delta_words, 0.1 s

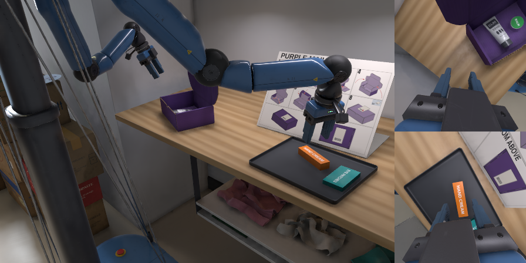R 315 464 890, -8 97 25, 95 0 32, 54. L -222 399 1522, 40 92 1, -35 17 -92, 44. Base. Camera 559, -4 43 90, 100 9 0

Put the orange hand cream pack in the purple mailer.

R down 16 away 1 tipaway 0 close 9 L right 1 B500500500
